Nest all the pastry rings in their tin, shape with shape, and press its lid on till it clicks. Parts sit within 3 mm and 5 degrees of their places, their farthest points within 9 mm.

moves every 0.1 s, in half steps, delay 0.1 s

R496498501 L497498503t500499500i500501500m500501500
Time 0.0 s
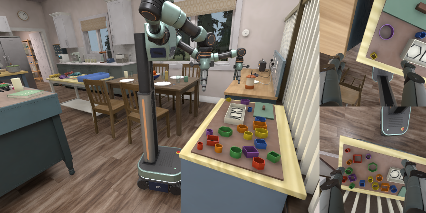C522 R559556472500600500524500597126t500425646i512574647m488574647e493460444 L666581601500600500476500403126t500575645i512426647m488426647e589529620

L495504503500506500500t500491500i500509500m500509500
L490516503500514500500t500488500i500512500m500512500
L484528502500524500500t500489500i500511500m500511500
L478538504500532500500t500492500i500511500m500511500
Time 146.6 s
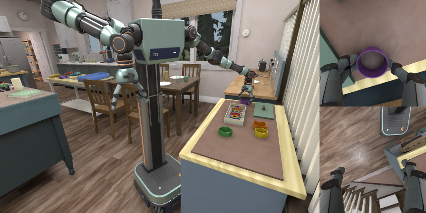C522 R466555411500600500582500557126t500425646i512574647m488574647e399460434 L680624582500600500444500583064t500541646i512460647m488460647e609530586

L499480502t500496500i500504500m500504500
L498464501500498500500t500491499i500507499m500507499
L495442497500492500500t500488498i500508499m500509499
L491430490500484500500
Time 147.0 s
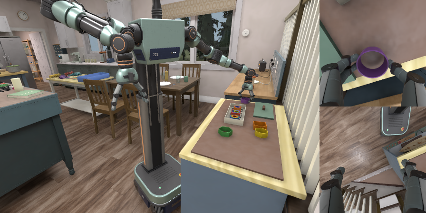C522 R466555411500600500582500557126t500425646i512574647m488574647e399460434 L680619582500600500443500582062t500540646i512461647m488461647e609528590

L476442471500474500500t500488498i500509499m500510499
L460468450498468501500
L445488432498464501500
L437494417498462501500
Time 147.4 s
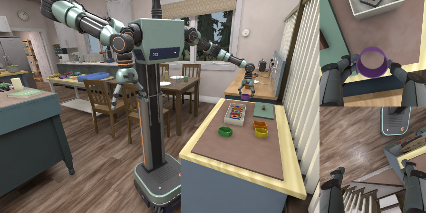C522 R466555411500600500582500557126t500425646i512574647m488574647e399460434 L673609572500600500427500568061t500540645i512462647m488461646e609515602

L434498412498462501500
L431498410500464500500
L431498410500464500500
L434498412498462501500
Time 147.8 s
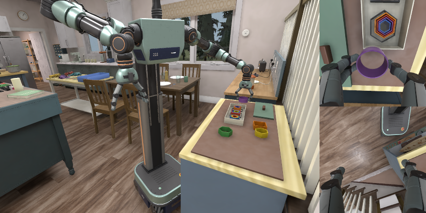C522 R466555411500600500582500557126t500425646i512574647m488574647e399460434 L662609556500600501413500550061t500540645i512462647m488461646e607516603

L434498412498462501500
L434498412500462500500
L434498412500464500500
L434498414498464501500
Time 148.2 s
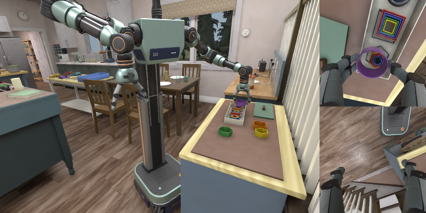C522 R466555411500600500582500557126t500425646i512574647m488574647e399460434 L647609535500600500402500522061t500540645i512462647m488461646e601532597

L434498412498464501500
L434498412501464502500
L434498412501464502500
L434500414500464500500
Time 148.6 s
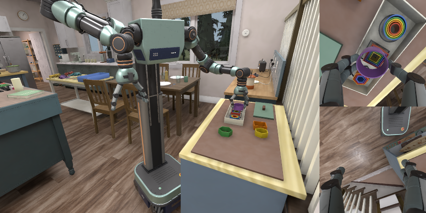C522 R466555411500600500582500557126t500425646i512574647m488574647e399460434 L633609517499600500400499496061t500540645i512462647m488461646e591548584

L441506422500462500500
L450510434500464500500
L466512457500472500500
L482512480500482500500
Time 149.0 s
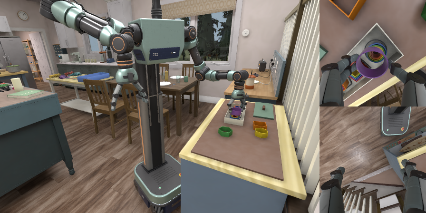C522 R465555411500600500582500557126t500425646i512574647m488574647e399460434 L624611503500600500403500474061t500540645i512462647m488461646e582557572

L495510495
hold
L501502504
hold
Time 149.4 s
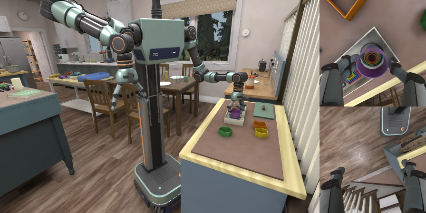C522 R466555411500600500582500557126t500425646i512574647m488574647e399460434 L623613502500600500405500469061t500540645i512462647m488461646e579559568

hold
hold
L501500502
L501504502499500498500
L501508502
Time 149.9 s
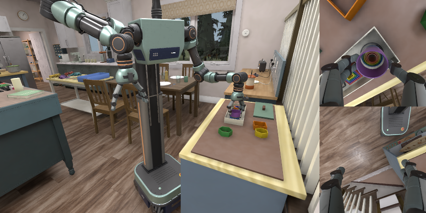C522 R465555411500600500582500557126t500425646i512574647m488574647e399460434 L623613502500600500405500469061t500540645i512462647m488461646e579559568

L501510502
L501510502
L499510502
L499510502
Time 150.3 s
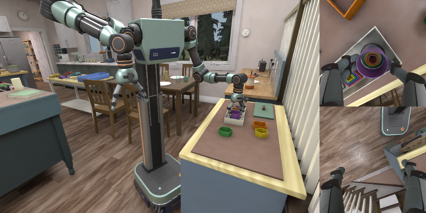C522 R465555411500600500582500557126t500425646i512574647m488574647e399460434 L623615502500600500405500469061t500540645i512462647m488461646e578559568

L499510502
L501510502
L501510502
L501510502
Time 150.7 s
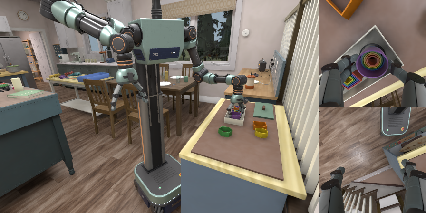C522 R465555411500600500582500557126t500425646i512574647m488574647e399460434 L623618502500600500405500469061t500540645i512462647m488461646e577559567

L499510502
L499510504
L501512504
L501512502
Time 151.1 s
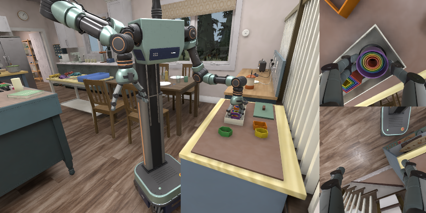C522 R465555411500600500582500557126t500425646i512574647m488574647e399460434 L623620502500600500405500469061t500540645i512462647m488461646e577560567

L500510500
L499508502
hold
L499500502
